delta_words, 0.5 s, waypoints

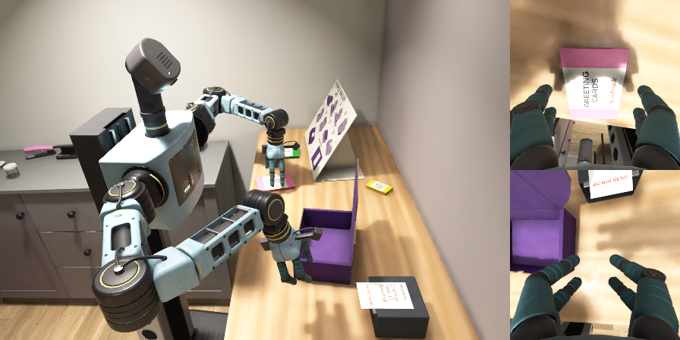R 49 666 655, 33 94 10, -16 17 -97, 40, tips 19 -28 131, 19 28 131, -19 28 131, -19 -28 131. L 7 744 1229, -9 100 -1, 12 0 -99, 112, tips 18 66 130, 19 -67 130, -19 -67 130, -19 67 130. Base. Camera 1643, -5 51 86, 100 9 0

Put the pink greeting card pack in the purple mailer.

R right 0 open 1t500500500i500501499m500501500r500500500 L left 1 down 32 away 1 tipright 1t500500500i500502501m500502501r500499501 B501500500
